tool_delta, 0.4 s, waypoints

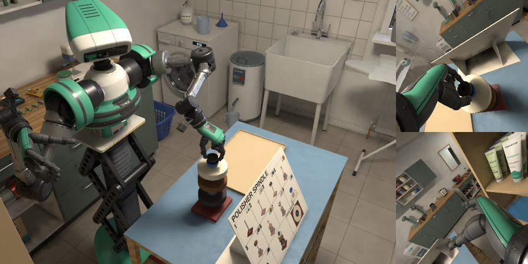R -360 558 683, 95 32 -3, -4 3 -100, 96, tips 15 -12 123, 21 106 124, 4 106 125, -13 107 122, -28 104 102. L 43 809 974, 0 100 -1, -95 0 32, 25, tips 18 -18 124, 15 -72 125, 6 -45 63, -9 -41 57, -22 -41 52. Base. Camera 1076, -1 58 81, 100 2 0

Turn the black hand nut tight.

R501499500500500500500t500500500 L500500500500500486508t497506500i500493500m500501506r499501504l501502503 B500500500
